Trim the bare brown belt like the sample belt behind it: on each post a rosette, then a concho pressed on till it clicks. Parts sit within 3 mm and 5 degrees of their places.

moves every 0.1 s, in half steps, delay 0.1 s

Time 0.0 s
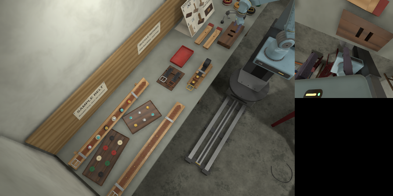C563 R656808561492599492505508600072e728720537

hold
B501500500
B505500498
B510500496
B515500494
B519500493
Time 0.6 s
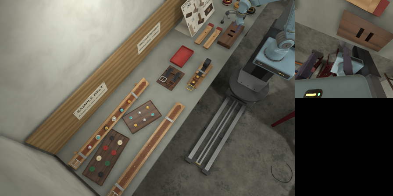C563 R654808560491599492506508599072e727720536

B523500491
B528501490
B532501488
B537501486
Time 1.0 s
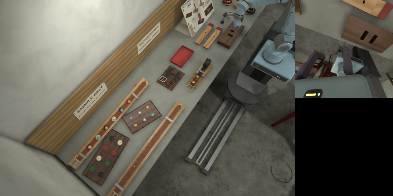C563 R649808555491599492508508599072e721720529

B541502484
B544502483
B547503482
B551504481
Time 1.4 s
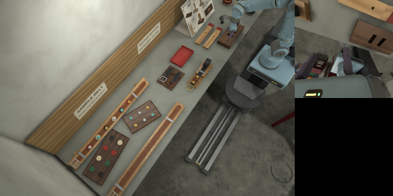C563 R639808546491599493513508599072e710720516

B554505480
B557506478
B559507477
B561509476
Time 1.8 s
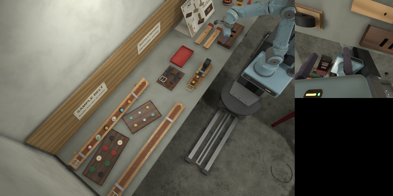C563 R627808533490599493519508598072e695720499

B563510475
B565512475
B565513474
B567514473
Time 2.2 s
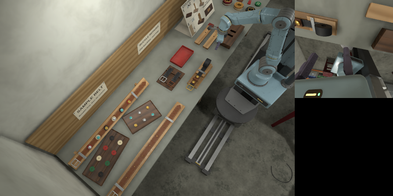C563 R613808519490599494526508596072e678720479

B567516473
B566518473
B566519473
B565520473
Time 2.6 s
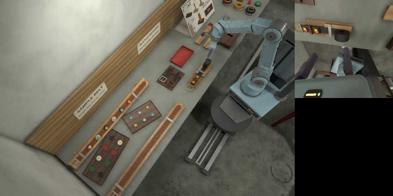C563 R598808503490599495534508594072e660720458

B563521473
B562522473
B560523474
B558524474
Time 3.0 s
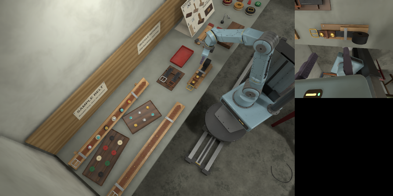C563 R584808487489599496542508590072e642720437

B557524474
B554524475
B551525476
B548524477
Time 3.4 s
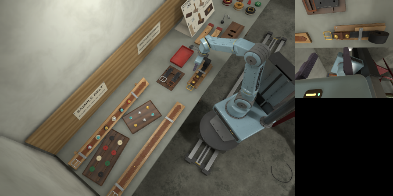C563 R572808472489599497549508587072e627720418

B545523478
B542523479
B539523480
B536521482
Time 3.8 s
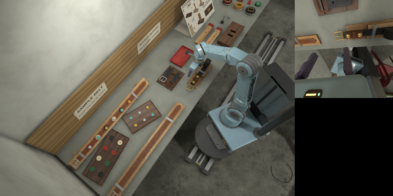C563 R564808460489599498555508583072e614720402

B533519483
B529519484
B526517486
B523515488
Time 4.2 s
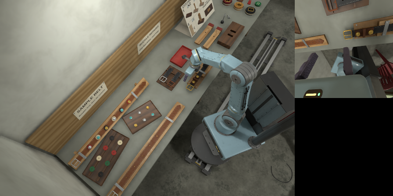C563 R557808450489599498559508580072e604720390

B520514489
B517511490
B512508492
B505504494
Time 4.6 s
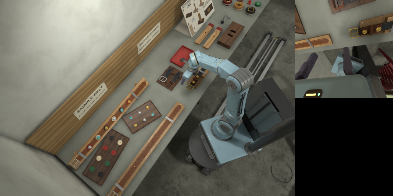C563 R553808444489599499562508578072e598720382

B500501496
hold
hold
hold
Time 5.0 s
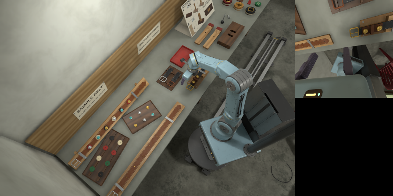C563 R553808444489599499563508577072e597720381

hold
hold
R500508500e500508500
R500524500e500524500
R500538500e500538500
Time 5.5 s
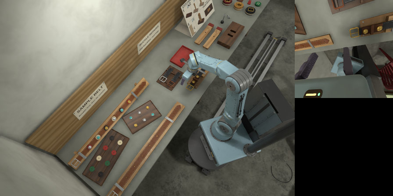C563 R553808444489599499563508577072e597721381

R500544500e500542500
R500544500e500542500
R500536500e502540498
R500520500e502526498
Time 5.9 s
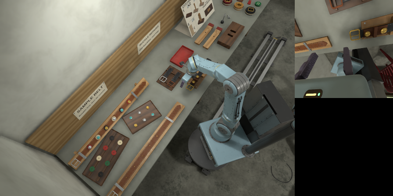C563 R553818444489599499563508577072e597729382

hold
R500500500
hold
hold
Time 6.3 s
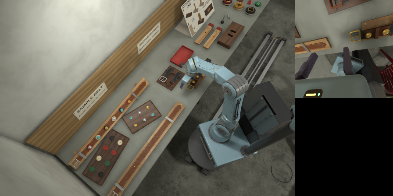C563 R553820444489599499563508577072e597733381

hold
R498500500
R488500501500496502500
R470502502502492504500
R448502501502488506500
R428504499503482508500
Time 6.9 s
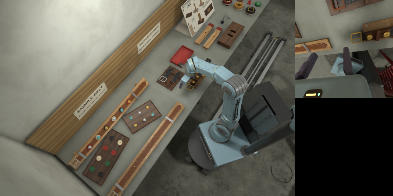C563 R550820444487599499561509579072e596733382

R410506496503478512500
R389508489505474514500
R370508481505468516500e439520514
R356510470505466518500e431524511
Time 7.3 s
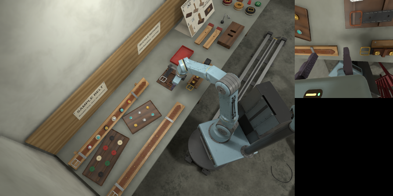C563 R530822443479598499546511588072e588736386

R345512454505464520500e426528509
R336516439506460524500e422534503
R330518419504458526500e418540497
R327520401504458526500e415544492
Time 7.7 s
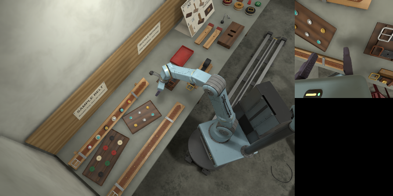C563 R496824433466594494518512598072e571742388

R328522383502458526500e413548484
R337524369502458528500e414552474
R348526354500460528500e420556465
R363526345500464528500e425556459
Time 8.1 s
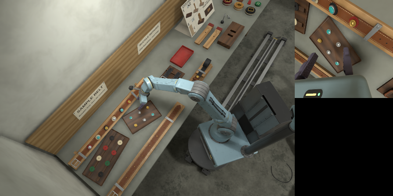C563 R460829408453586483484511598072e552753384

R379526340498466526500e431556454
R395526335498466526500e437558450
R413526339496470524500e445558450
R430524346495474522500e453554449
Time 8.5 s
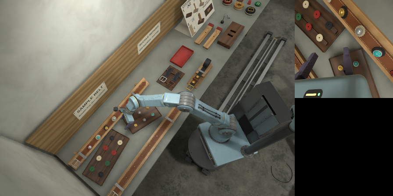C563 R433836372444576468457507590072e536766373

R445522359495478518500e461550451
R457520373495482516500e467546454
R469518392497484514500e475540462
R476516409497486512500e480534467
